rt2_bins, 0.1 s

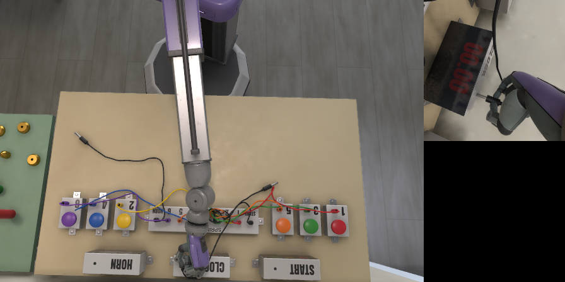R 885 365 140, 81 -39 -44, 45 89 4, 0, tips 17 36 106, 19 57 103, 7 33 70, -8 29 63, -17 31 56. Base. Camera 711 386 1120, -21 -9 -97, -38 92 0

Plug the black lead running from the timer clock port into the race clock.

0 128 128 126 128 128 128 255 128 128 128 128 128 128 128 128 128 128 128 128 128 128 128 128 128 128
